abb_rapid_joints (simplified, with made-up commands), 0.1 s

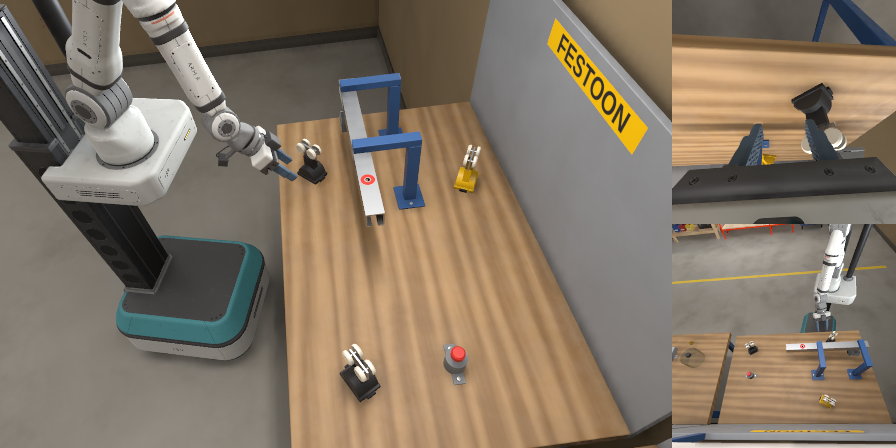R joints 12 25 141 -54 -25 22, 501 -13 904, 52 24 -82, -40 92 1, 53. Torso joints 520. Base. Camera 792 -814 1714, -14 61 -78, 99 15 -6
MoveAbsJ [11.7,25.1,140.7,-54.4,-25.0,21.8], v10, fine, tool0;
g_MoveTo 53.2;
Set_torso [519.7];
Set_base [0.0,0.0,0.0];

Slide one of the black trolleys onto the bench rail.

MoveAbsJ [17.0,32.7,138.3,-66.5,-41.3,15.7], v500, fine, tool0;
Set_base [-0.2,0.0,0.0];
